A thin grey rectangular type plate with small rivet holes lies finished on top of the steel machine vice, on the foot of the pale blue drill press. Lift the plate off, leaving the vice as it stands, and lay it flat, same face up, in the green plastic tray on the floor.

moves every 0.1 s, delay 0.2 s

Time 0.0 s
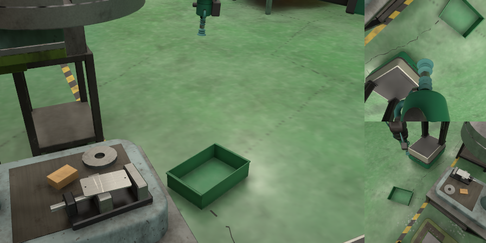C531 R512577496493600499496501600040e535531482

hold
R499502497501500501500
R496504493503499503500
R491509485505497506500
R485514476508496508500
R481517468509495510500
R478519462509494511500
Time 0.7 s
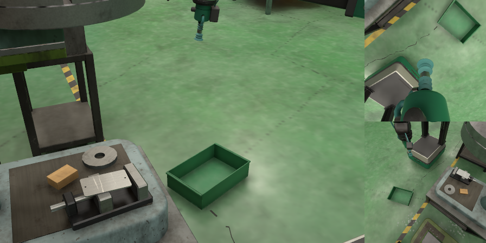C531 R507582488484598508492491599040e536535473

R476521458508493511500
R476520458507493510500
R476519458505493508500
R477518459503493507500
R476519458502492505500
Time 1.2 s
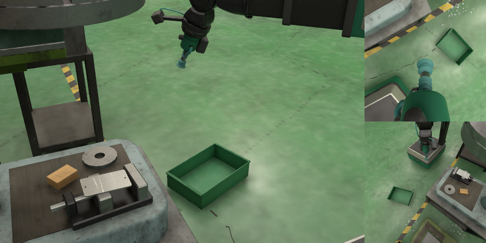C531 R496592468467593516484477596040e534546449

R476518458501492503500
R476519457500493501500
R477518458499493501500
R477518458499493501500
R476517458500493500500
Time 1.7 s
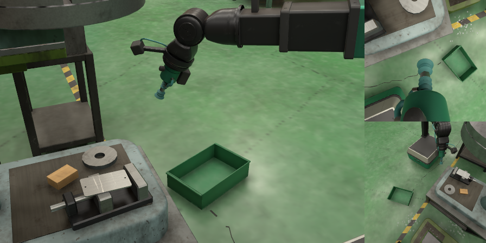C531 R483602445460591513472474592040e526556431

R475518459499493498500
R476518460498493496500
R476518460498492493500
R475519459498492489500
R475520463498493486500
